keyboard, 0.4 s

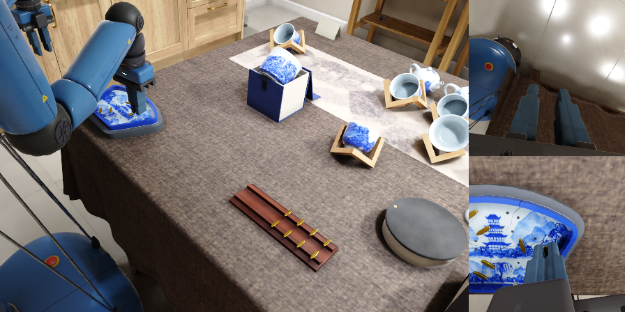R -220 547 789, 1 100 0, 83 -1 -56, 5. L -552 526 1049, 0 100 0, 57 0 82, 22. Base. Camera 1383, 3 66 75, 100 -4 0

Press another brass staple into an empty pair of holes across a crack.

R> a10 f3 w9 x5
